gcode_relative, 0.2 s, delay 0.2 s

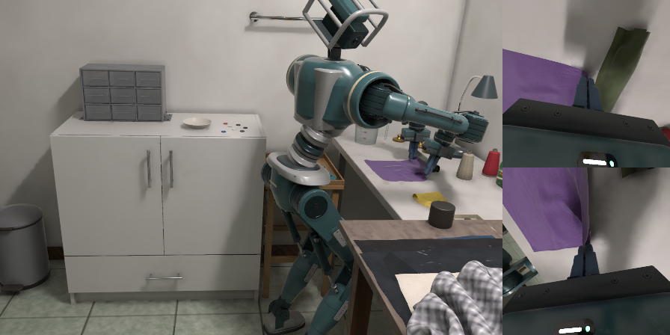R 436 -101 801, -27 8 -96, 92 -29 -28, 2. L 522 91 791, 1 -1 -100, 95 -30 1, 2. Base. Camera -842 -1400 1416, 36 87 -35, 93 -37 4

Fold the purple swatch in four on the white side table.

T1 G91 G1 X-3.1 Y0.4 Z9.9 A-1.1 B-2.9 C0.0 S1.5
T2 G91 G1 X-7.6 Y2.9 Z14.5 A-0.3 B-0.6 C0.4 S0.0
